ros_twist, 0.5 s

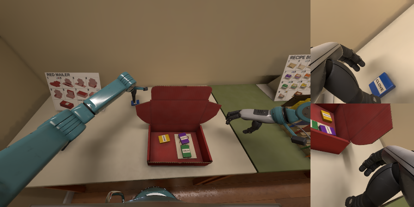R 398 -382 118, 4 5 -100, 64 77 7, 59, tips 15 10 124, 21 84 125, 4 84 125. L 648 139 71, 0 3 -100, -98 -17 -1, 69, tips 15 -5 124, 21 -89 126, 4 -88 125. Base. Head 0 48. Camera 138 0 567, 67 0 -74, 0 -100 0

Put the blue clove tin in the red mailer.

right_twist: {linear: {x: 0.000, y: 0.000, z: 0.000}, angular: {x: 0.00, y: 0.00, z: 0.00}}
right_gripper: {position: 0.060}
right_thumb: {thumb_x: 0.000, thumb_y: 0.000, thumb_z: 0.000}
right_index: {index_x: 0.000, index_y: 0.000, index_z: 0.000}
right_middle: {middle_x: 0.000, middle_y: 0.000, middle_z: 0.000}
left_twist: {linear: {x: -0.001, y: -0.001, z: -0.093}, angular: {x: 0.00, y: 0.00, z: 0.00}}
left_gripper: {position: 0.069}
left_thumb: {thumb_x: 0.000, thumb_y: 0.000, thumb_z: 0.000}
left_index: {index_x: 0.000, index_y: 0.000, index_z: 0.000}
left_middle: {middle_x: 0.000, middle_y: 0.000, middle_z: 0.000}
cmd_vel: {linear: {x: 0.000, y: 0.000}, angular: {z: 0.000}}
head: {pan: 0.00, tilt: 0.00}
